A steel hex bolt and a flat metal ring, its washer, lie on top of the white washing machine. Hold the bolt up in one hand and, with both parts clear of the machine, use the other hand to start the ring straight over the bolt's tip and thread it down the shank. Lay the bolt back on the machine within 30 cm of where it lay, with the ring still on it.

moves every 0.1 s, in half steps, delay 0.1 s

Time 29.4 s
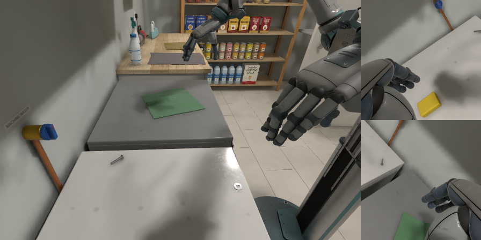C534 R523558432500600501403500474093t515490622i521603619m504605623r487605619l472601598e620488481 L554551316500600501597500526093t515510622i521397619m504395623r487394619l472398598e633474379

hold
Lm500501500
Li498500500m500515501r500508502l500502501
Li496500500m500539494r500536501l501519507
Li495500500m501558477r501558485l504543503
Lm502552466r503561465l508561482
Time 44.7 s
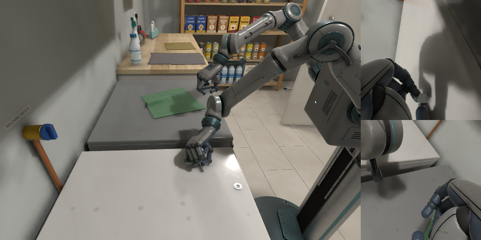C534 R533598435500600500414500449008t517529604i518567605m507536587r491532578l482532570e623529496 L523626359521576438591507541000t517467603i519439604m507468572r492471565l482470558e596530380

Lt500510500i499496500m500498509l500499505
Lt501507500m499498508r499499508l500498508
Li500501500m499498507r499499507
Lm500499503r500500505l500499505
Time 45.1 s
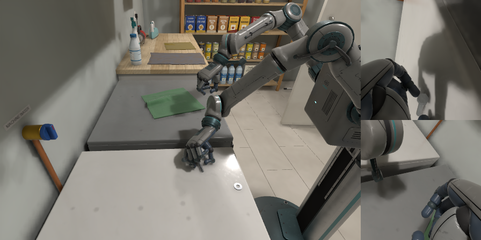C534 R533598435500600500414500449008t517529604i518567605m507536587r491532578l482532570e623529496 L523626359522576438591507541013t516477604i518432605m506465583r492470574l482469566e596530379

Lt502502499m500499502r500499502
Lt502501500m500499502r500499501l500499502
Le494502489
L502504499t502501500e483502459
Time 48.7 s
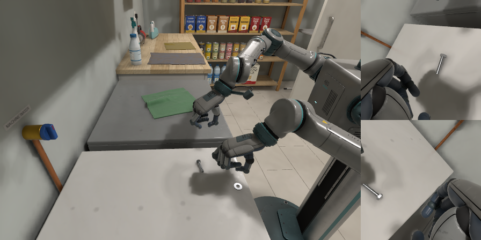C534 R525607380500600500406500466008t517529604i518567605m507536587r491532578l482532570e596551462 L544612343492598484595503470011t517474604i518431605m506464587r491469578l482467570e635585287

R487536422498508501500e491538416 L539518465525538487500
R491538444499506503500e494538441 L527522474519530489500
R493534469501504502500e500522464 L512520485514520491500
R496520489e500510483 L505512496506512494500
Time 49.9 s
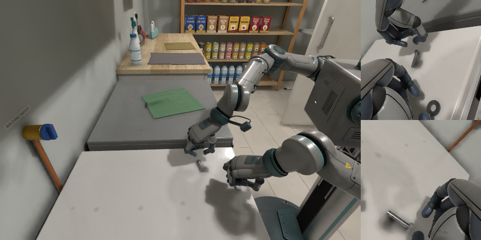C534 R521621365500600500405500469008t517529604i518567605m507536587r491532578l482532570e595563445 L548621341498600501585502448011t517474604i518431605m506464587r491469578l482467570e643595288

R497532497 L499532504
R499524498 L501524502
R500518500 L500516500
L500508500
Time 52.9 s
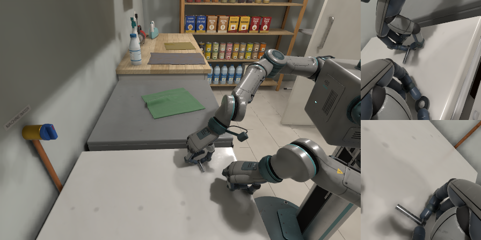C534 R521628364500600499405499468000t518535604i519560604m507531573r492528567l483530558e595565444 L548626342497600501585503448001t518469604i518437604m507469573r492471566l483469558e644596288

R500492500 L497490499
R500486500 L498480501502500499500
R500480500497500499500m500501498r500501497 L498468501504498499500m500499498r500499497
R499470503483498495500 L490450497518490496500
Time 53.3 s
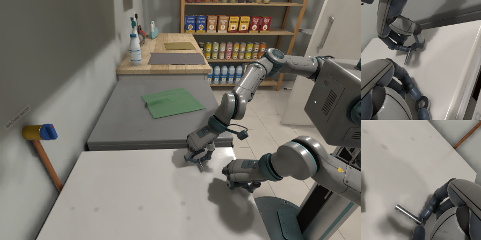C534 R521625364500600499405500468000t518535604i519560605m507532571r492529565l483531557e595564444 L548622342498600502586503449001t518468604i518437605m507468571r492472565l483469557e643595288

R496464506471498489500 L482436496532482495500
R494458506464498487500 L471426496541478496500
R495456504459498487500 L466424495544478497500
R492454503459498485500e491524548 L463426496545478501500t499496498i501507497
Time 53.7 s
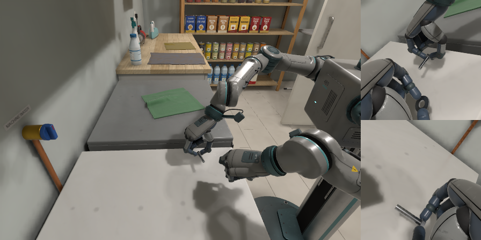C534 R520616364509596474406500467000t518535604i519560605m507532570r492529564l483531557e593564455 L543607342499595530592512464001t518468604i518437605m507468569r492471564l483469556e641593288

R491454503459498485500e491534541 L458428500546476503500t500498499i501505498m500500501r499500499
R488456502457498486500 L454430502544476505500t500499499m500500503r499500501l501500503
R489456500459498485500 L451434505543476508500t500498498i501505497m500500504
R492458496461500486500 L451442511540476511500t500497498i501505497m500500502
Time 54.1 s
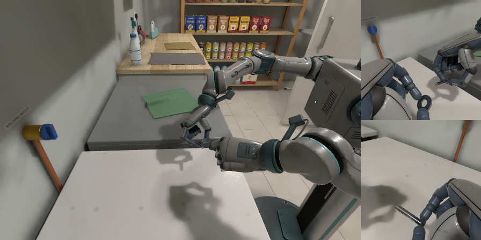C534 R519606364520582446406500465000t518535604i519560605m507532570r492529564l483531557e592571462 L532590343488580558596524487000t518468604i519438605m507468572r492471565l483470558e638591288

R495462491464500487500 L452456515536478513500i501506497m500500499r500500498l501499501
R497472491473498490500t499504497i501492496 L462480520529484511500t500496498l501499500
R499484492480498492500 L476500521520490510500i501507496
R502494493 L490506514510494505500m500500499l501500500
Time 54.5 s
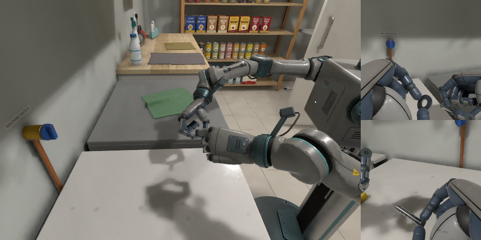C534 R518599361526567431406500465000t518535604i519560605m507532570r492529564l483531557e591575463 L524584348475565572595532504000t518468604i518438604m507468571r492471565l483469557e637589288

hold
R502498499 Lr500500498
hold
R498500501 L498502501
L497506510
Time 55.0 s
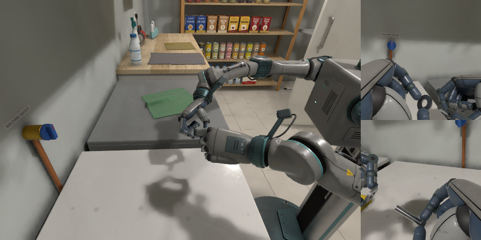C534 R518599361526566430406500465000t517535604i519560605m507532570r492529564l483531557e591576463 L523584348474563573594532506000t518468605i518438604m507468571r492471564l483469557e637590288

L494510519
L492512524
L492512524
L494512519
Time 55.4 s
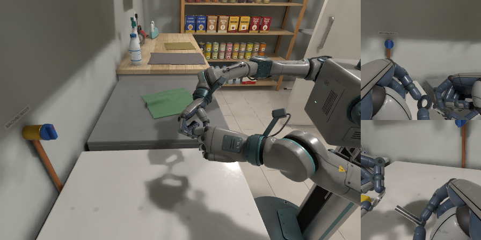C534 R518599361526566430406500465000t517535604i519560605m507532570r492529564l483531557e591576463 L522587352474563573594532506000t518468605i518438604m507468571r492471564l483469557e635587287

L496510514
L498506507
hold
hold
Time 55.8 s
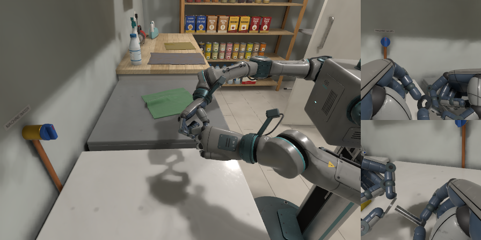C534 R518599361526567430406500465000t517535604i519560605m507532570r492529564l483531557e591576463 L521588355474563573594532506000t518468605i518438604m507468571r492471564l483469557e634586287

hold
L498500501
L499502503
L499502504
L499504504
L497504503
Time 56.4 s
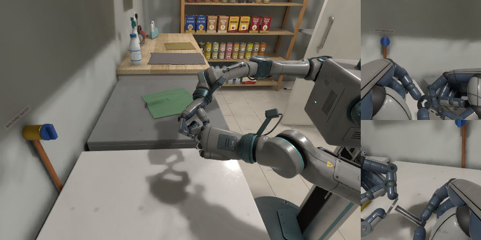C534 R518599361526567430406500465000t517535604i519560605m507532570r492529564l483531557e591576463 L521589355474563573594532506000t518468605i518438604m507468571r492471564l483469557e634585287

L497504503
L499504504
L499504504
L498504505
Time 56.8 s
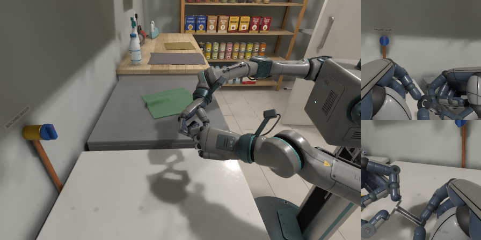C534 R518599361526567430406500465000t517535604i519560605m507532570r492529564l483531557e591576463 L520590356474563573594532506000t518468605i518438604m507468571r492471564l483469557e634585287

L498506505
L498506507
L498506507t499495497m500500499
L498506507
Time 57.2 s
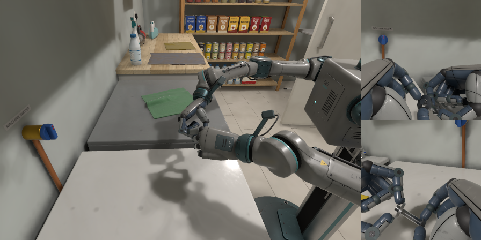C534 R518599361526567430406500465000t517535604i519560605m507532570r492529564l483531557e591576463 L520591358474563573594532506000t518468605i518438604m507468571r492471564l483469557e633584287

L498506507
L496506508
L496506506
L498506505
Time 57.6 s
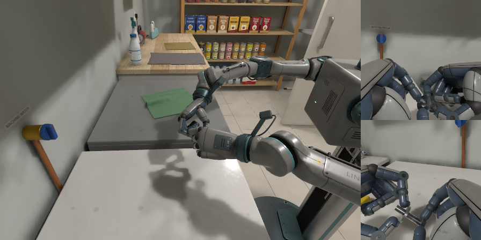C534 R518599361526567430406500465000t517535604i519560605m507532570r492529564l483531557e591576463 L519592359474563573594532506000t517468605i518438604m507468570r492471564l483469557e632583288

L498506507
Rt501503498i502492495 L498506507
L498506507
hold
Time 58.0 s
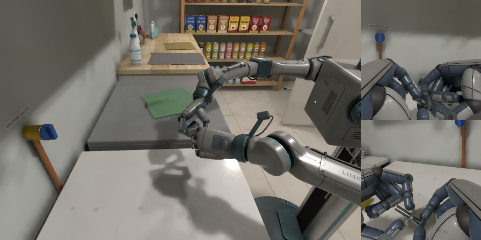C534 R518599361526567430406500465000t518535604i519560604m507532570r492529564l483531557e591576463 L519594361474563573594532506000t517468605i518438604m507468570r492471564l483469557e631582288

L498502501
hold
hold
Lt501496498i501505498
Lt500499499i500502499r500500499l501500500
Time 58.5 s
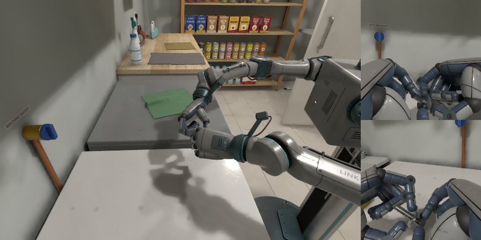C534 R518599361526567430406500465000t518535604i519560604m507532570r492529564l483531557e591576463 L519594361474563573595532506000t517468605i518438604m507468570r492471564l483469557e631581288

Lt500501500i500499500r500500501l499500500
Lt500504501i500497500r499500500l500500501
Li499496500r499500500l500500501
Lt500503500i499496501m500500503r500500503l501500504
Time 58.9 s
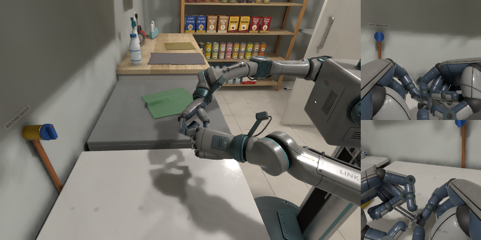C534 R518599361526567430406500465000t518535604i519560604m507532570r492529564l483531557e591576463 L519594361474563573594532506003t517470605i518436604m507468570r492471565l482469557e631581288

Lt500501499m500499511r500499507l500499505
Lm500497513r500499506l500499507
L501498497m500497512
L506490487r500499503l500499505
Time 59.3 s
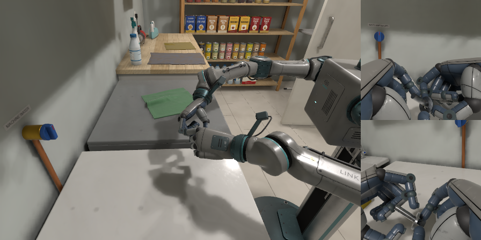C534 R518599361526566430406500465000t518535604i519560604m507532570r492529564l483531557e591576463 L519594361474563573595532506007t517472604i518433605m507466581r492470571l482469563e631582288

L512480474r500499503l500499504
L518470455m499499502r499499503
L521462439r499499503l500499502e528546501
R499506503508500504500 L525466432l500500502e527552505
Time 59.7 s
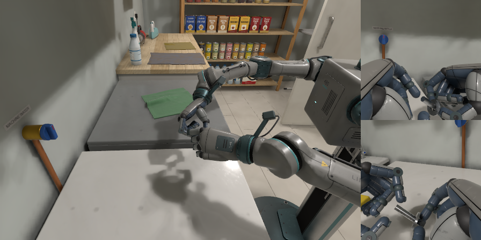C534 R518599361526566430406500465000t518535604i519560604m507532570r492529564l483531557e591576463 L522589353473563573594532506008t517472604i518433605m506465585r491469575l482468567e636589288

R496514508517500507500 L526472431m500499501r500500502l500500502e527544505
R495526510529500509500 L526476431
R491538512539500514500 L526482431r500500501l500500501
R490542508544502516500 L522486443l500500501
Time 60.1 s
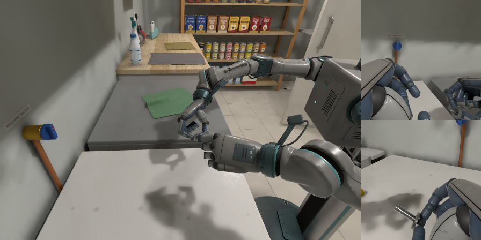C534 R517603363522578442406500465000t518535604i519560604m507532570r492529564l483531557e592571460 L527583338473563573594533506008t517472604i518433605m506464586r491469578l482468569e642597289

R492550507547502517500e504478463 L517490453
R495552504549500519500e505486454 L512494468l501500501
R496554501549500519500 L507496478l501500501
R497550497547502517500 L504498488
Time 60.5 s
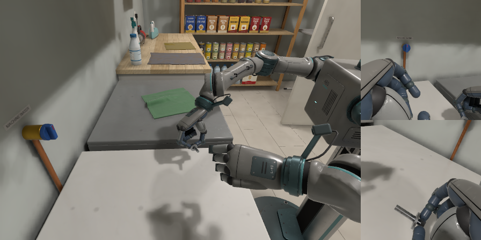C534 R515615365510596472406500465000t518535604i519560604m507532570r492529564l483531557e593567451 L531581329473563573594533506008t517472604i518433605m506464586r491469578l482468570e644600289

R499546496541502515500
R499538496529502509500
R498526501512500504500
R501518502 L499500503
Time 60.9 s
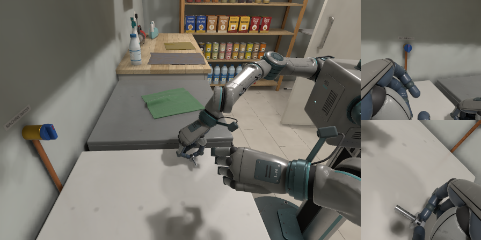C534 R514624366501600497406500466000t518535604i519560604m507532570r492529564l483531557e595568441 L531581328473563573594533506008t517472604i518433605m506464586r491469578l482468570e644600289

R502512499
R499508498
R499506498
R500504500
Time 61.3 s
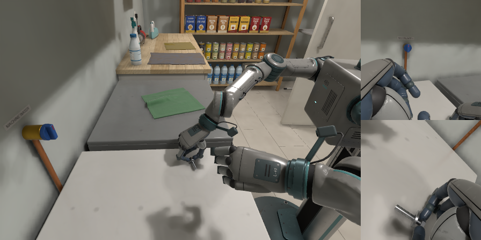C534 R514627366501600497406500465000t518535604i519560604m507532570r492529564l483531557e595569441 L531581328474563573594533506008t517472604i518433605m506464586r491469578l482468570e644599289

hold
hold
hold
Rt500503499i501494497
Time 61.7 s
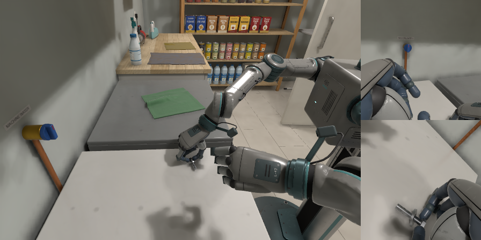C534 R514627366501600497406500465000t518535604i519560604m507532570r492529564l483531557e595569441 L531581328474563573594533506008t517472604i518433605m506464586r491469578l482468570e644599289

Rt500501499i500498499r500500499l501500500
Rt500499500i500501500r500500499l499500500
Rt500497499i500503500r499500500l500500501
Rt500494500i500504501r499500500l500500501
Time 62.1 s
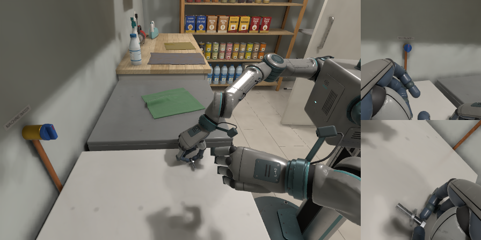C534 R514627366501600497406500465000t518534604i519561605m507532570r493529564l483531556e595569441 L531581328474563573594533506008t517472604i518433605m506464586r491469578l482468570e644599289

Rt499492502i499507501m500501508r500500505l500501504
Rt499495501m500502509r500501510l500500505
Rt499498500i498503500m500502509l500501510
R500498500i499500500m499503509r499502508l500501507
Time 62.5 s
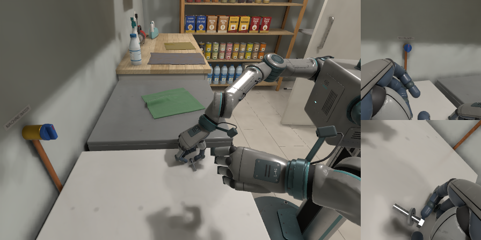C534 R514627366501600497406500465009t518527605i518568606m507534577r492529571l482531561e595569441 L531581328474563573594533506008t517472604i518433605m506464586r491469578l482468570e644599289

R501484502t500501499m499502507r499502505l500501507
R503466503500502500500m500501505l500500504
R506444511m500501503l500501502e497474516
R509432518m500501502l500501502e498470530
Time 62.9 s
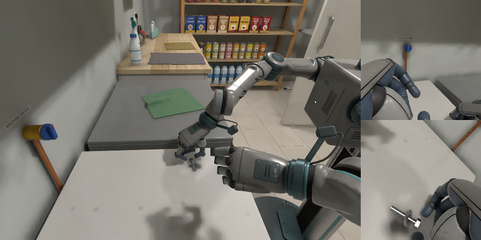C534 R515622366501600497406500466009t517527604i518568606m506535585r491531578l482532569e595565443 L531581328474563573594533506008t517472604i518433605m506464586r491469578l482468570e644599289

R513428529m500501502e500458542
R517436536
R516450533
R513466525l500500501
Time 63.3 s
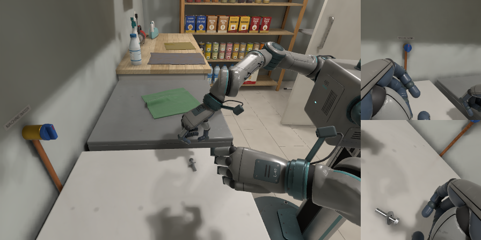C534 R517608373500600497406499466009t517528604i518568606m506536587r491532578l482533569e595556453 L531581328474563573594533506008t517472604i518433605m506464586r491469578l482468570e643600289

R507484514
hold
Rl500500501
hold
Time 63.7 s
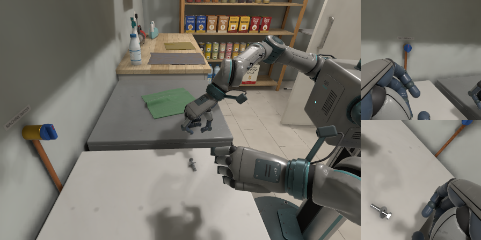C534 R519605376501600497406500466009t517528604i518568606m507536587r491532578l482532570e595555455 L531581328473563573594533506008t517472604i518433605m506464586r491469578l482468570e644600289

hold
R500500500
hold
hold
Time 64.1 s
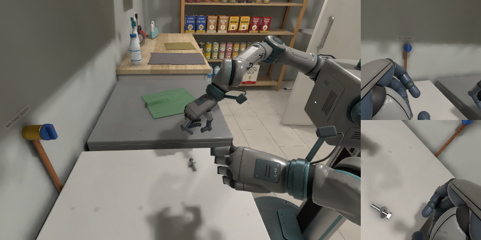C534 R519605376501600497406500466009t517528604i518568606m507536587r491532578l482532570e595555455 L531581328474563573594533506008t517472604i518433605m506464586r491469578l482468570e644600289

hold
hold
hold
hold
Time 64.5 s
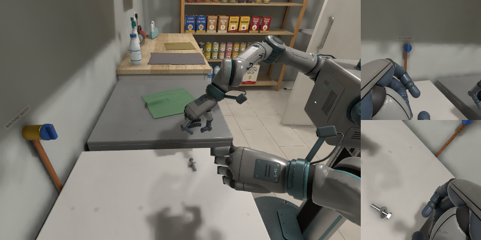C534 R519605376501600497406500466009t517528604i518568606m507536587r491532578l482532570e595555455 L531581328474563573594533506008t517472604i518433605m506464586r491469578l482468570e643600289

done
